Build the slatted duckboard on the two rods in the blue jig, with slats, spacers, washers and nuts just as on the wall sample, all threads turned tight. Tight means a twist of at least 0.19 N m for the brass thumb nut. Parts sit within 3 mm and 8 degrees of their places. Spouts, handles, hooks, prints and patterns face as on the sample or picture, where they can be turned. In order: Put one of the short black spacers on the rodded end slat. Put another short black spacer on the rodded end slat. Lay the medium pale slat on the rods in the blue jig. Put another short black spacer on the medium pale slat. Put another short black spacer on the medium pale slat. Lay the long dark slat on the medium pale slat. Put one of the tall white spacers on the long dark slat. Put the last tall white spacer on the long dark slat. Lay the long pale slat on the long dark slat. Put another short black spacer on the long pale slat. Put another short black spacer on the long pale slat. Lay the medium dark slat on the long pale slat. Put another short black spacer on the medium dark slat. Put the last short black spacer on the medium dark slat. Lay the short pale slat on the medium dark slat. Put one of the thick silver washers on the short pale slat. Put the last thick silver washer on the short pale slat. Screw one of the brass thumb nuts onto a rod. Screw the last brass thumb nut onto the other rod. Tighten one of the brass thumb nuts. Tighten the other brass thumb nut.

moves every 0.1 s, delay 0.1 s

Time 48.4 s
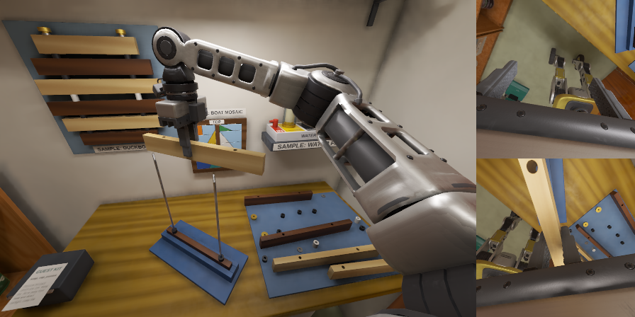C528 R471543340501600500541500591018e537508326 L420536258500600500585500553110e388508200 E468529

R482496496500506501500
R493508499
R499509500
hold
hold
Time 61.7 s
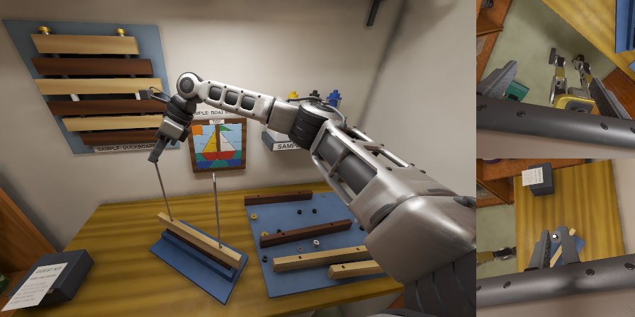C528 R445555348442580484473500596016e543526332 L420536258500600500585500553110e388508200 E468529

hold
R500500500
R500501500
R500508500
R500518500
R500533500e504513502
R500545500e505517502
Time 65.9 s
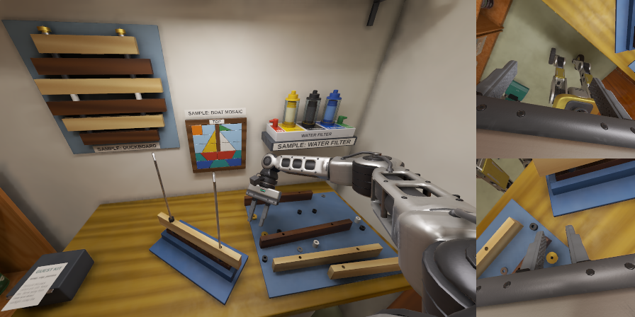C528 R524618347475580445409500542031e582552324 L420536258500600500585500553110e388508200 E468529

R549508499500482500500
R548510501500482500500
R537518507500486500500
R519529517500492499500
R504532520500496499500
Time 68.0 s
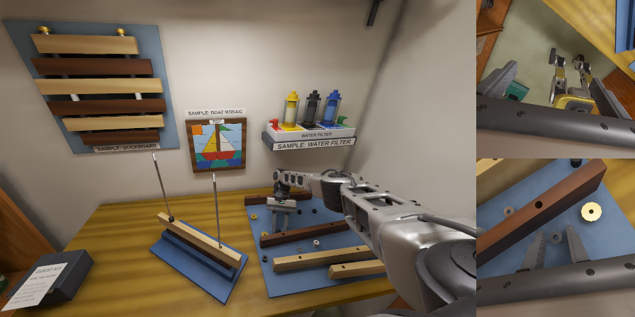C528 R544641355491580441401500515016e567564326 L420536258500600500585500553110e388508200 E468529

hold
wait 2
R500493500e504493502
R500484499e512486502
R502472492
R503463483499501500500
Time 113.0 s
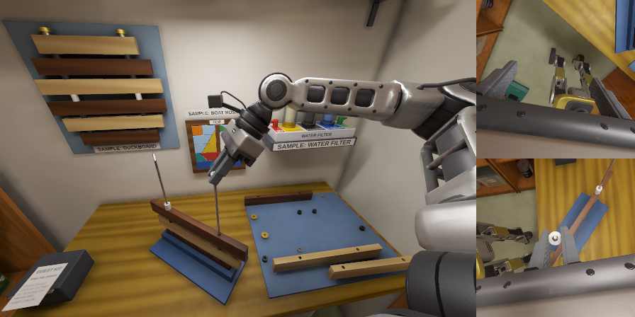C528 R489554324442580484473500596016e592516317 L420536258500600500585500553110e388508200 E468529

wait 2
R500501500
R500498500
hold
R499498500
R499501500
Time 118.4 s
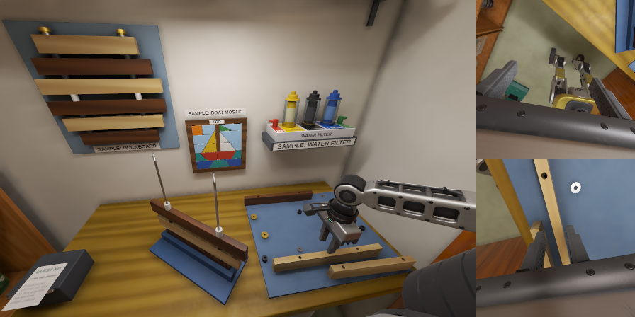C528 R573623329500600500486500599031e621542282 L420536258500600500585500553110e388508200 E468529

R499510500
R499503500
hold
hold
R500506500
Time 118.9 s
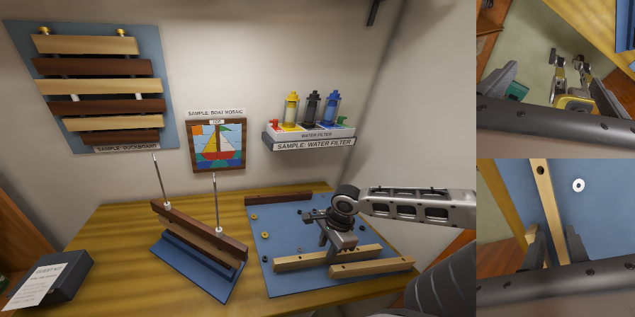C528 R573628329500600500486500599031e620541284 L420536258500600500585500553110e388508200 E468529

R500514500e497493511
R501522500e493491519
R500525500e492493521
R500520500e493497516
R500512500
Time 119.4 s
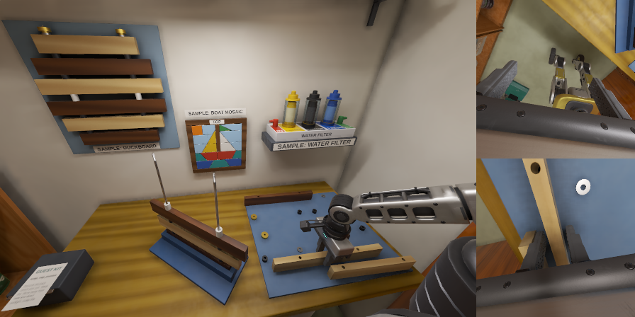C528 R573638329500600500486500599031e617538292 L420536258500600500585500553110e388508199 E468529

R500505500
hold
R500500500
R500500500500500500469
hold
hold
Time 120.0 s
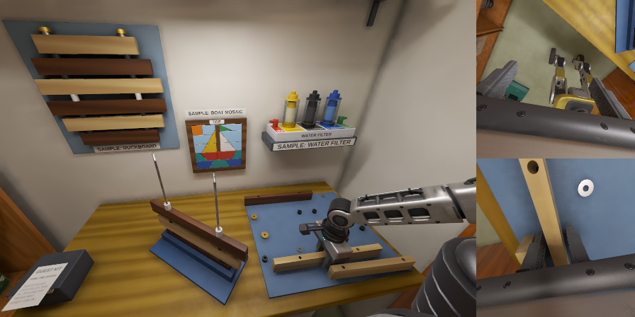C528 R573639329500600500486500599017e616538293 L420536258500600500585500553110e388508200 E468529

hold
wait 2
R500492500
R500482500
R499468500
R498456501
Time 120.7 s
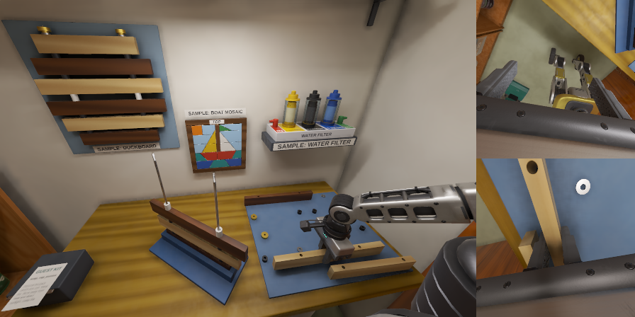C528 R573632329500600500486500599018e618537288 L420536258500600500585500553110e388508199 E468529

R493451503500501500500
R484453505500503500500
R474459508500505500500
R465464511500506500500
R461467513500507500500
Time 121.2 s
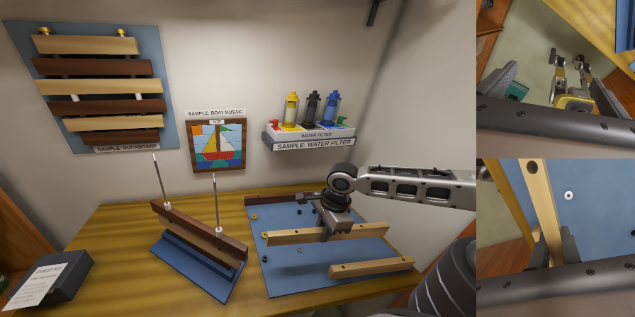C528 R563608332500600500493500600018e618537289 L420536258500600500585500553110e388508200 E468529

R461468513500507500500
R461468513500507500500
R461468512500507500500
R460468511500508500500
R460468510500508500500
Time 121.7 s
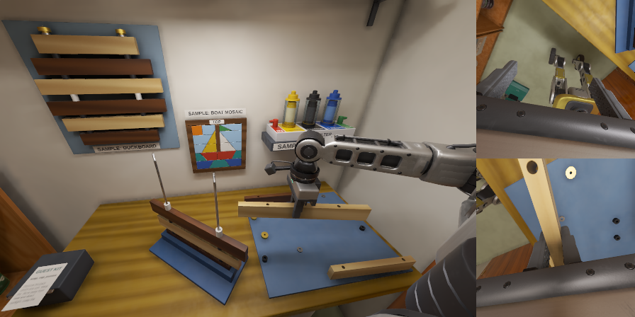C528 R542591339500600500507500600018e607536307 L420536258500600500585500553110e388508199 E468529

R459468509500507500500e468489531
R459468508500507501500e467485528
R459468506500507501500
R459469504500507500500
R458469502500506500500
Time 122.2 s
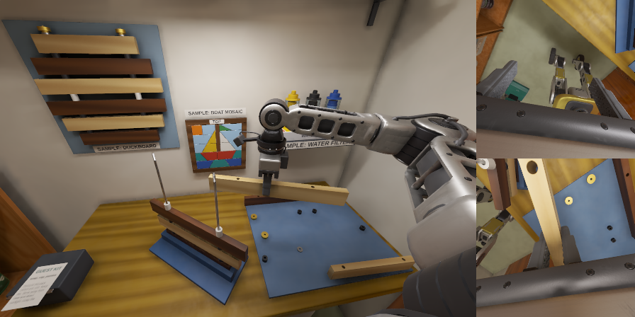C528 R519574342500600500521500598018e588529322 L420536258500600500585500553110e388508200 E468529

R457470501500506500500
R457470500501507500500
R457471498500507500500
R457470497500506501500
R457471496500506501500e458480504
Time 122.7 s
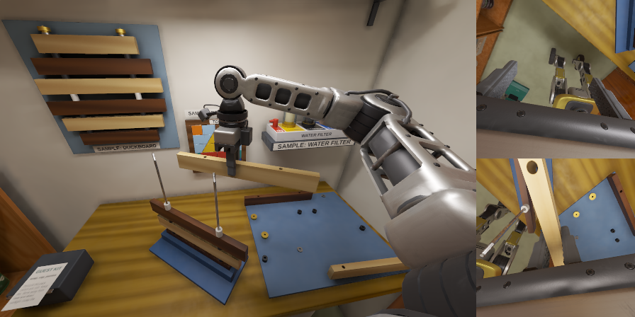C528 R496558342500600500532500595018e565520330 L420536258500600500585500553110e388508200 E468529

R457471496501506500500e457478500
R457471495500506500500
R457471495500507500500e456477492
R458473496500507501500e457474488
R463480497501505501500e462482488
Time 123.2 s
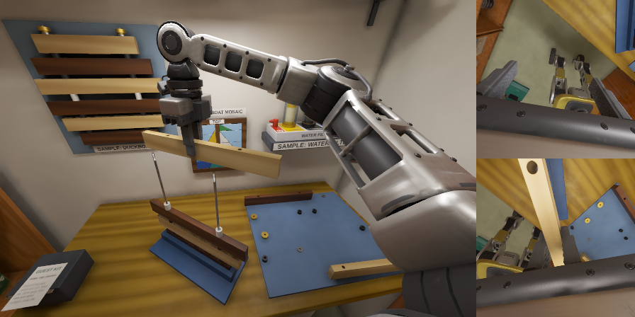C528 R473543339500600499544500590018e541508327 L420536258500600500585500553110e388508200 E468529

R470490497501504500500e469492490
R482502498500503500500
R493510500
R499509501
hold
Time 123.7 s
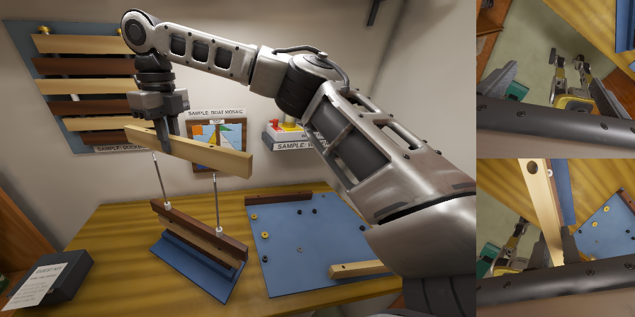C528 R464543338500600500548500588018e532507325 L420536258500600500585500553110e388508199 E468529

hold
R500505499
R501511499
R501513499
R500512499
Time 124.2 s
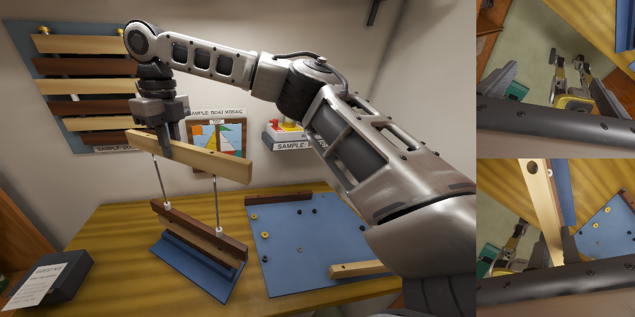C528 R464547338500600500548500588018e533509326 L420536258500600500585500553110e388508199 E468529

R500512500
R500512500
R500511500
R500509500
hold
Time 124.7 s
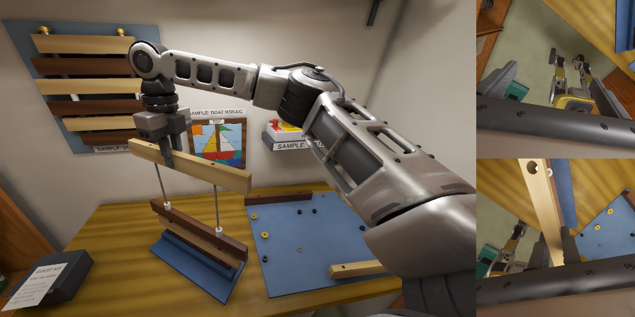C528 R464553338500600500548500588018e534512327 L420536258500600500585500553110e388508200 E468529

R500501500
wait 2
R500506499
R500514500
R501526500e503509504
R500535500e503513505
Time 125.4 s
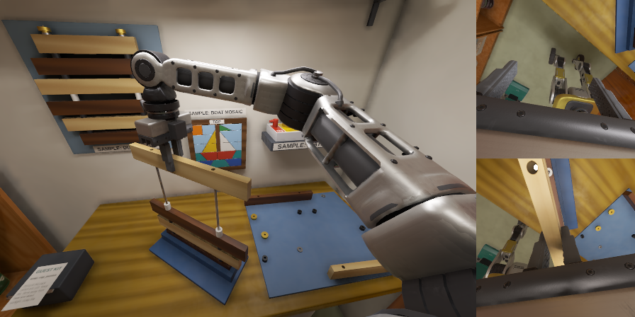C528 R464558338500600500548500588018e535515328 L420536258500600500585500553110e388508200 E468529

R500542500e504516505
R500544500
R501544500
R501542500
R500536500
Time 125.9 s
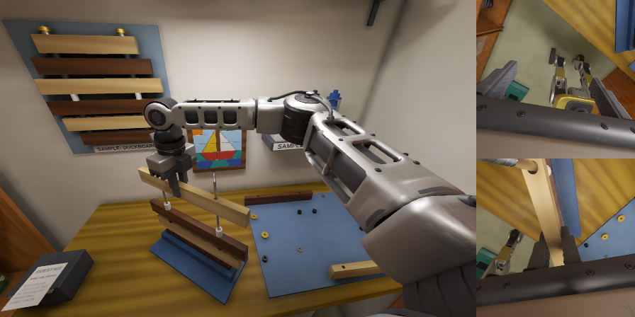C528 R464581338500600500548500588018e536525331 L420536258500600500585500553110e388508200 E468529

R500527500
R500518500
R500511500
hold
hold
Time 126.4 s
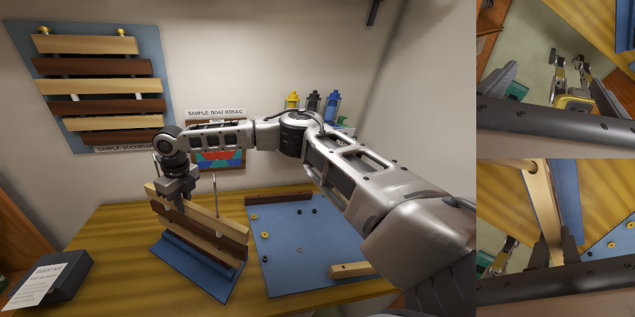C528 R464592338500600500548500588018e536530331 L420536258500600500585500553110e388508200 E468529

hold
hold
R500500500500500500513
hold
hold
hold
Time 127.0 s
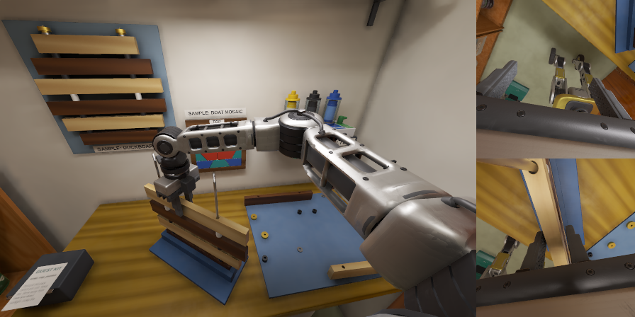C528 R464592338500600500548500588031e536530331 L420536258500600500585500553110e388508200 E468529

R500499500
R500492500
R500483500e499489499
R501472501e501482498
R503466504
R510472518
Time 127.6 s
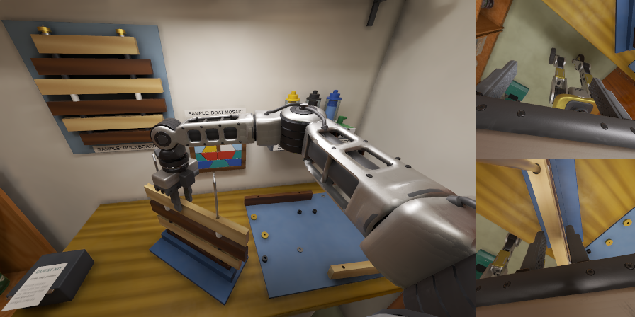C528 R465583338500600500548500588031e537524331 L420536258500600500585500553110e388508200 E468529

R519484534
R527494542501501500500
R531502541502503501500
R535514529505506504500
R538525515507509506500e549509501
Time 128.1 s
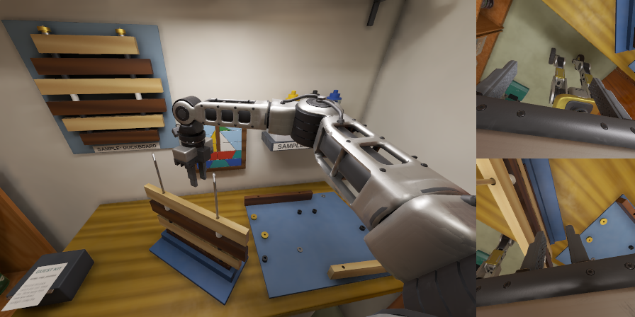C528 R477578356498600502551499586031e549525332 L420536258500600500585500553110e388508199 E468529

R540532504508511507500e554510497
R539534498509512507500
R538536495509513508500
R537535494509513508500
R538535494509512508500
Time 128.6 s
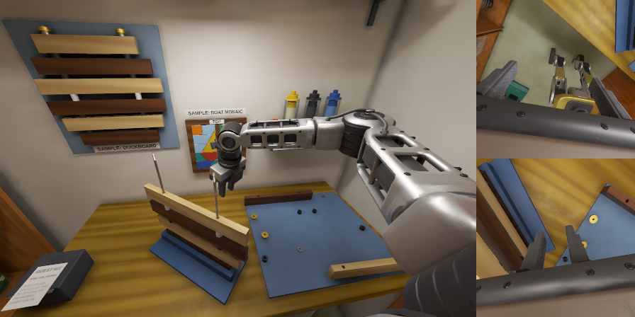C528 R498596357487597520568494573031e577532328 L420536258500600500585500553110e388508200 E468529

R538534495509512508500
R538534493509512508500
R537533489509513508500
R532529479510513508500
R526523469510513507500
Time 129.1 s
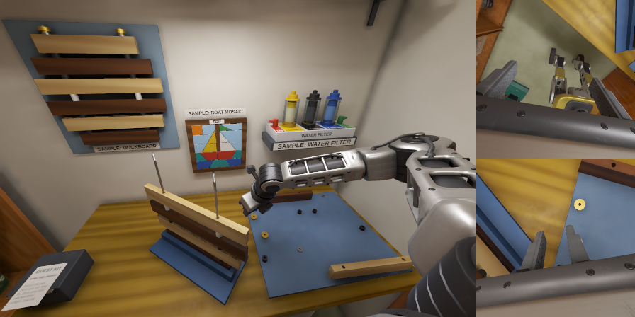C528 R518614353480590540584495554031e597540316 L420536258500600500585500553110e388508200 E468529

R518517460509512507500
R512514457508511507500
R507523466506508506500e496512502
R504533480504505504500e487515509
R501532492
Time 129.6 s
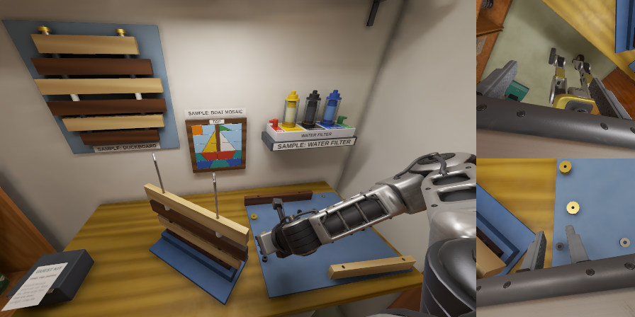C528 R526626333478581555593500537031e599547314 L420536258500600500585500553110e388508200 E468529

R500523498
R500512500
hold
hold
hold
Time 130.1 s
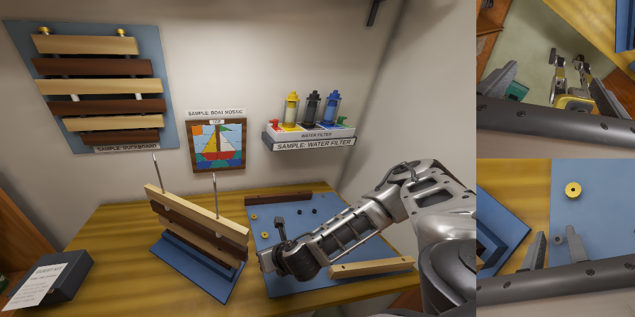C528 R526634332478580556593500536031e596550316 L420536258500600500585500553110e388508200 E468529

hold
R500507500
R500515500
R499516500
R500512500
R500506500
hold
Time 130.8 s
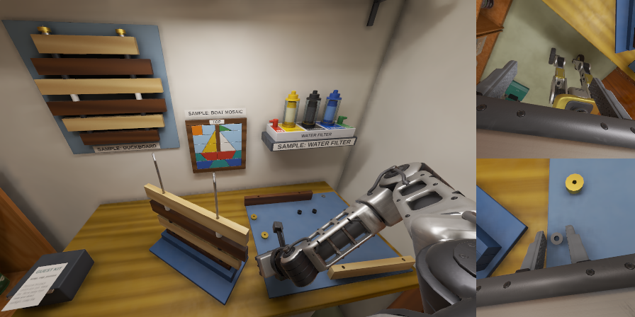C528 R526641332478580556593500536031e594553317 L420536258500600500585500553110e388508200 E468529

hold
R500500500500500500469
hold
hold
hold
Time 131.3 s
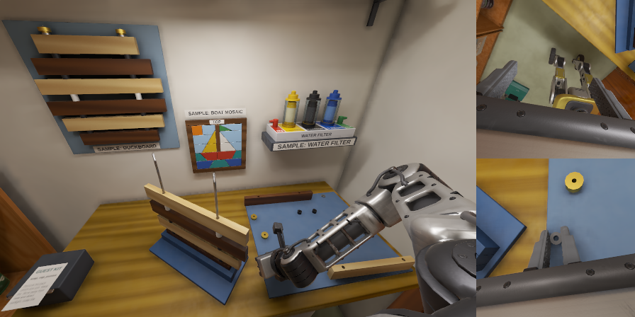C528 R526641332478580556593500536016e594553317 L420536258500600500585500553110e388508200 E468529

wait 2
R500492500
R500482500
R500467500
R499455502500499500500
R498452511500496500500
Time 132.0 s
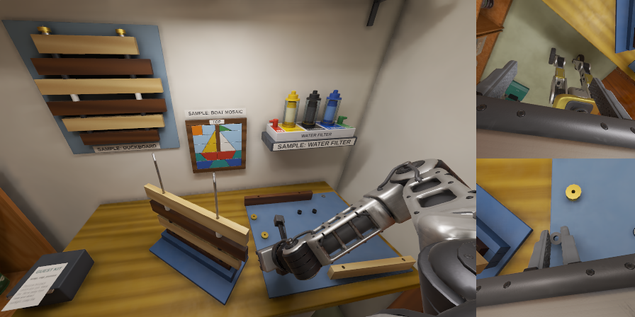C528 R526628332478580556593500536016e599547313 L420536258500600500585500553110e388508200 E468529

R498455521500493500500
R496462532500488500500
R494468540500485500500
R491470541500483500500
R487469536500482500500
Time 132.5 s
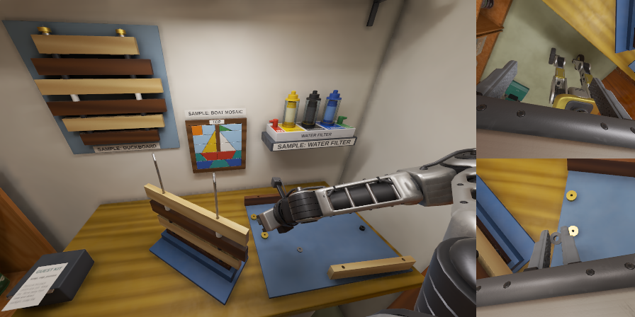C528 R523607349466580549583500556016e608539306 L420536258500600500585500553110e388508200 E468529

R480468527501481500500
R473468516501481500500
R467468505500481500500e486492516 Le500500499
R462468496500481500500
R458467491500481500500
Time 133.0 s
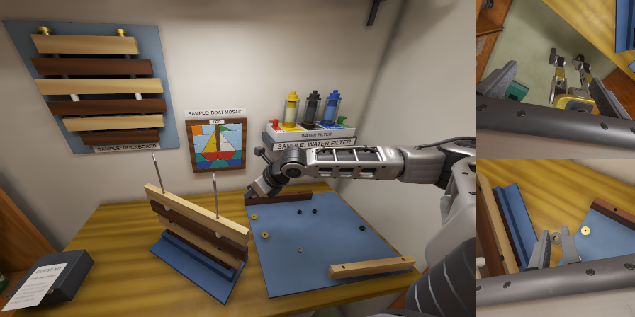C528 R508590356451580536559500581016e602536312 L420536258500600500585500553110e388507199 E468529

R457469488500482500500
R457468487500482500500
R457467487500482500500
R457467489500482500500
R458467492500482500500
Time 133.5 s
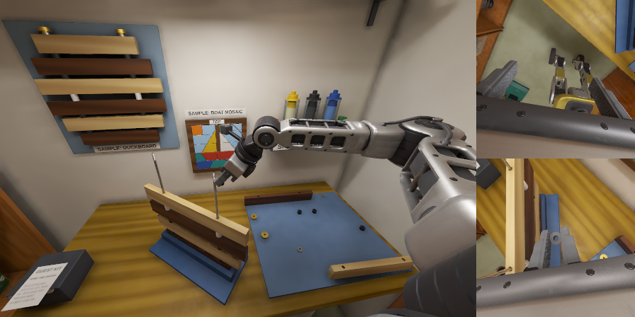C528 R485572350442580517528500596016e587530323 L420536258500600500585500553110e388507199 E468529

R458467494500482500500e462484516
R458466495500483500500
R458466496500484500500
R459466498500484500500
R459466500500484501500
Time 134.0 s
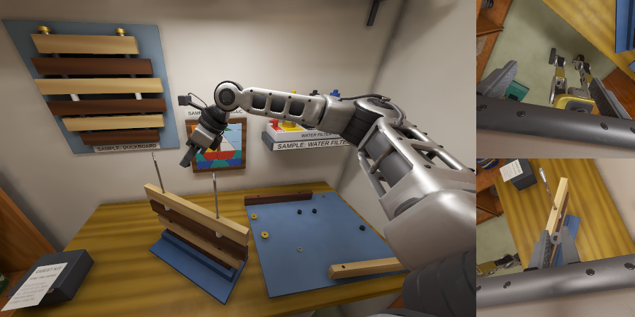C528 R462554347440580498496500600016e564522330 L420536258500600500585500553110e388507200 E468529

R460467501500484501500
R464475501501486500500
R470486501501489500500
R482499501500494501500
R493509501500498501500
